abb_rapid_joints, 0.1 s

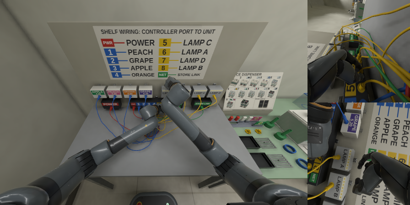R joints 25 20 -31 113 -19 -73 -17, 637 -152 257, 61 -61 -50, 74 66 11, 16, tips 17 24 107, 26 69 109, 6 44 75, -13 40 67. L joints 32 18 -53 87 12 -29 -24, 637 -93 63, 73 -6 -68, -10 98 -19, 0, tips 16 -34 124, 24 -58 125, 6 -44 75, -13 -41 67. Torso joints 704. Base. Camera 130 -2 622, 72 -2 -70, -3 -100 0
T_ROB_R: MoveAbsJ [25.1,20.1,-31.2,113.2,-19.4,-72.8,-16.8], vmax, fine, tool0;
T_ROB_R: g_MoveTo 16.4;
T_ROB_R: Set_thumb [17.0,23.6,107.2];
T_ROB_R: Set_index [26.0,68.9,109.1];
T_ROB_R: Set_middle [5.6,44.2,74.8];
T_ROB_R: Set_ring [-13.1,40.0,67.1];
T_ROB_L: MoveAbsJ [32.5,17.6,-53.2,86.6,12.1,-29.3,-24.2], vmax, fine, tool0;
T_ROB_L: g_MoveTo 0.0;
T_ROB_L: Set_thumb [16.3,-34.4,124.0];
T_ROB_L: Set_index [24.5,-58.0,125.3];
T_ROB_L: Set_middle [5.6,-43.7,74.7];
T_ROB_L: Set_ring [-13.1,-40.7,66.7];
Set_torso [703.6];
Set_base [0.0,0.0,0.0];

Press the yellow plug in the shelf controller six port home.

T_ROB_R: g_MoveTo 16.7;
T_ROB_R: Set_thumb [17.0,23.5,107.2];
T_ROB_R: Set_index [25.9,68.5,109.5];
T_ROB_R: Set_middle [5.6,44.3,74.8];
T_ROB_R: Set_ring [-13.1,40.4,67.6];
T_ROB_L: MoveAbsJ [32.9,17.4,-53.1,85.8,12.4,-28.9,-24.3], vmax, fine, tool0;
T_ROB_L: Set_thumb [18.3,-41.4,122.0];
T_ROB_L: Set_index [23.5,-51.5,123.2];
T_ROB_L: Set_middle [5.6,-43.8,74.1];
T_ROB_L: Set_ring [-13.2,-40.7,66.8];
Set_base [0.1,0.0,0.0];
